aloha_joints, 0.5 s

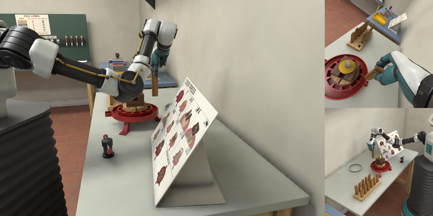R joints 50 45 90 68 -103 -15, 538 -410 248, -5 11 -99, 87 49 1, 10, tips 15 33 124, 24 58 125, 7 57 125, -10 43 56, -22 42 50. Torso joints 291. Base. Camera -504 -784 454, 90 29 -33, 31 -95 0
[0.869, 0.786, 1.578, 1.189, -1.795, -0.256, 0.10, 0.015, 0.033, 0.124, 0.024, 0.058, 0.125, 0.007, 0.057, 0.125, -0.010, 0.043, 0.056, -0.022, 0.042, 0.050, 0.291, 0.000, 0.000, 0.000]

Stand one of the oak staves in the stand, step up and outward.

[0.722, 0.951, 1.640, 1.545, -1.809, -0.529, 0.00, 0.015, 0.044, 0.121, 0.023, 0.053, 0.123, 0.006, 0.051, 0.123, -0.010, 0.042, 0.056, -0.021, 0.042, 0.050, 0.291, 0.000, 0.000, 0.000]
